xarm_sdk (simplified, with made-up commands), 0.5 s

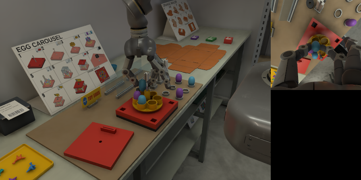R 531 -117 929, -3 -2 -100, -85 -52 4, 24, tips 0 -25 176, 30 95 176, 0 22 178, -30 95 176. Base. Camera 87 510 1314, 53 -70 -48, -81 -59 -4
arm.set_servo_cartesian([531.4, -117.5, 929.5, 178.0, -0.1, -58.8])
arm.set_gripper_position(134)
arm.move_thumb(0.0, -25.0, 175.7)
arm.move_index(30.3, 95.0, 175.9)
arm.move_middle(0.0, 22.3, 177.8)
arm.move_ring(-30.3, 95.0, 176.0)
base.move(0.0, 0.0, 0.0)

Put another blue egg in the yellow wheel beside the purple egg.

arm.set_servo_cartesian([530.8, -117.8, 920.2, 178.0, 0.5, -59.2])
arm.set_gripper_position(50)
arm.move_thumb(0.0, -19.3, 174.0)
arm.move_index(30.3, 94.9, 175.9)
arm.move_middle(0.0, 13.4, 174.9)
arm.move_ring(-30.3, 94.9, 176.0)
